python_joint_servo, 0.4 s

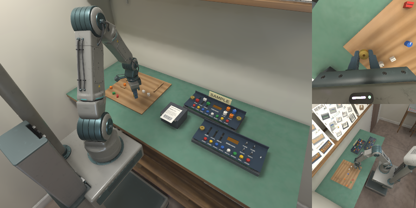R joints -31 26 -11 125 10 30 47, 436 151 102, 0 1 -100, 57 82 0, 23. Torso joints 597. Base. Camera -137 -483 820, 56 46 -69, 59 -81 -6
arm.servo_j([-0.535, 0.460, -0.184, 2.174, 0.177, 0.522, 0.825])
arm.gripper.move(0.023)
torso.move(0.597)
base.move(0.000, 0.000, 0.000)

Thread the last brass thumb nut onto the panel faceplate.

arm.servo_j([-0.196, 0.419, -0.140, 2.247, 0.131, 0.489, 0.374])
arm.gripper.move(0.000)
